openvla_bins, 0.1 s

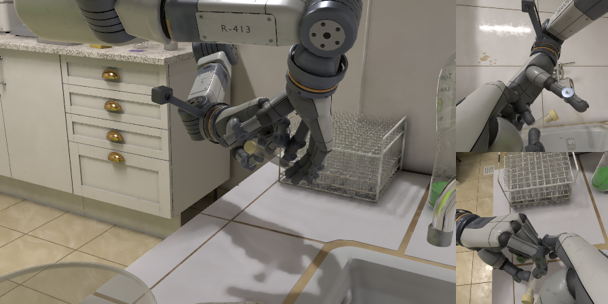R 42 2 697, -67 62 41, 67 26 69, 96, tips 15 -16 121, 23 112 121, 3 112 122, -13 111 118, -28 110 98. L 56 8 695, 23 69 -68, -67 62 41, 0, tips 19 -35 107, 19 -55 108, 7 -45 63, -11 -43 56, -22 -42 51. Camera 358, 1 -94 -33

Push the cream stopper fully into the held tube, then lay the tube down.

129 128 129 128 128 128 255 128 128 128 127 129 126 129 130 126 128 130 127 128 128 128 128 128 128 128 128 128 0 128 128 127 128 128 128 128 128 128 128 128 128 128 128 128
